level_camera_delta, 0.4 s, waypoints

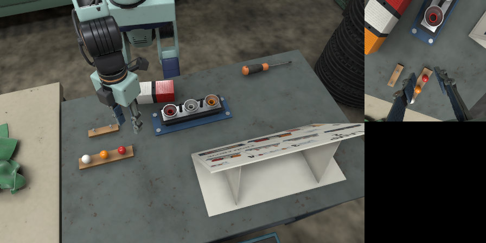R -175 597 347, -2 99 -12, 86 -4 -51, 49. Camera 720, -3 86 50, 100 4 0

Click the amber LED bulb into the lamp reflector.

R423514457471433510496
